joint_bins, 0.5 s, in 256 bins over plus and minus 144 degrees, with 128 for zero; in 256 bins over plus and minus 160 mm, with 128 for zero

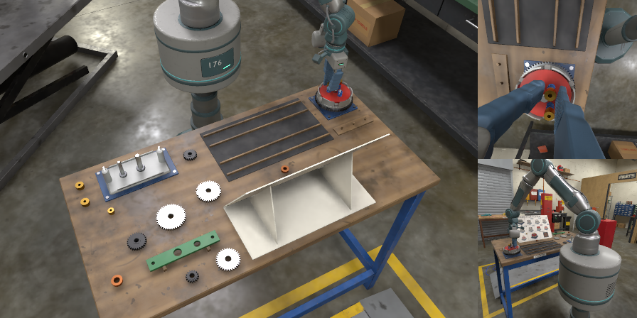R joints -26 41 103 0 35 -47, 529 247 87, 1 1 -100, -96 29 -1, 24. Torso joints 274. Base. Camera 1384 -624 1084, -55 32 -77, 52 86 -1

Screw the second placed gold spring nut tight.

129 128 128 128 129 77 0 128 128 128 128
